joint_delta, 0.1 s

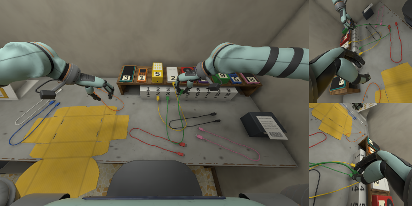R joints 90 74 -80 119 110 -52 15, 443 -124 191, 0 0 -100, 45 89 0, 8, tips 13 28 105, 20 48 105, 5 48 105. L joints 68 91 -52 128 127 -63 1, 385 200 217, 0 1 -100, -37 93 1, 28, tips 13 -19 104, 20 -59 105, 5 -60 105. Torso joints 268. Base. Head 0 48. Camera 123 -1 536, 59 0 -81, 0 -100 0

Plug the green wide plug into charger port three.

R501501500502498500503492t501517494i498491497m499492496 L499502501502501502499501t500500500i500500500m500500500 B510518565
